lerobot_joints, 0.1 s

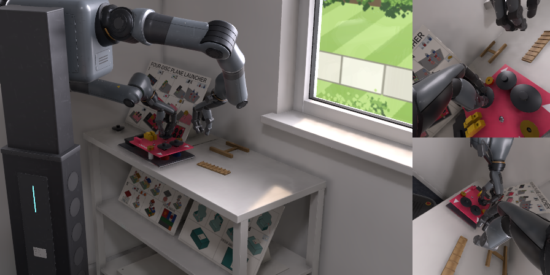R joints -17 89 -28 101 -46 36 84, 364 -355 139, 0 0 -100, 45 89 0, 21, tips 17 28 124, 25 66 125, 6 65 124, -13 40 66. L joints 40 11 -81 86 10 -58 56, 435 -179 89, -1 2 -100, -77 64 2, 8, tips 17 -33 124, 24 -57 125, 6 -57 124, -13 -42 58. Torso joints 771. Base. Camera -1542 -1036 849, 89 31 -34, 33 -94 0
{"right_j1.pos": -16.9, "right_j2.pos": 88.7, "right_j3.pos": -27.9, "right_j4.pos": 101.0, "right_j5.pos": -46.1, "right_j6.pos": 36.3, "right_j7.pos": 84.3, "right_grip.pos": 22, "right_thumb_x.pos": 16.9, "right_thumb_y.pos": 28.1, "right_thumb_z.pos": 123.8, "right_index_x.pos": 25.2, "right_index_y.pos": 65.8, "right_index_z.pos": 124.8, "right_middle_x.pos": 5.6, "right_middle_y.pos": 65.2, "right_middle_z.pos": 124.2, "right_ring_x.pos": -13.1, "right_ring_y.pos": 40.1, "right_ring_z.pos": 66.4, "left_j1.pos": 39.6, "left_j2.pos": 10.8, "left_j3.pos": -81.4, "left_j4.pos": 86.4, "left_j5.pos": 10.0, "left_j6.pos": -57.7, "left_j7.pos": 56.0, "left_grip.pos": 8, "left_thumb_x.pos": 16.5, "left_thumb_y.pos": -32.6, "left_thumb_z.pos": 123.8, "left_index_x.pos": 24.4, "left_index_y.pos": -56.8, "left_index_z.pos": 124.7, "left_middle_x.pos": 5.6, "left_middle_y.pos": -56.9, "left_middle_z.pos": 124.4, "left_ring_x.pos": -13.4, "left_ring_y.pos": -41.9, "left_ring_z.pos": 58.0, "t1.pos": 771.1, "forward.pos": 0.0, "left.pos": 0.0, "turn_left.pos": 0.0}

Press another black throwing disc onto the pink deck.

{"right_j1.pos": -16.7, "right_j2.pos": 88.7, "right_j3.pos": -28.0, "right_j4.pos": 100.8, "right_j5.pos": -46.1, "right_j6.pos": 36.4, "right_j7.pos": 84.4, "right_grip.pos": 22, "right_thumb_x.pos": 16.9, "right_thumb_y.pos": 28.2, "right_thumb_z.pos": 123.8, "right_index_x.pos": 25.5, "right_index_y.pos": 66.1, "right_index_z.pos": 124.8, "right_middle_x.pos": 5.6, "right_middle_y.pos": 65.3, "right_middle_z.pos": 124.2, "right_ring_x.pos": -13.1, "right_ring_y.pos": 40.1, "right_ring_z.pos": 66.6, "left_j1.pos": 39.4, "left_j2.pos": 10.7, "left_j3.pos": -81.7, "left_j4.pos": 85.8, "left_j5.pos": 10.0, "left_j6.pos": -57.3, "left_j7.pos": 56.0, "left_grip.pos": 0, "left_thumb_x.pos": 17.3, "left_thumb_y.pos": -39.0, "left_thumb_z.pos": 121.7, "left_index_x.pos": 24.4, "left_index_y.pos": -55.9, "left_index_z.pos": 124.5, "left_middle_x.pos": 5.6, "left_middle_y.pos": -52.4, "left_middle_z.pos": 122.8, "left_ring_x.pos": -13.2, "left_ring_y.pos": -41.2, "left_ring_z.pos": 58.8, "t1.pos": 770.7, "forward.pos": 0.0, "left.pos": 0.0, "turn_left.pos": 0.0}
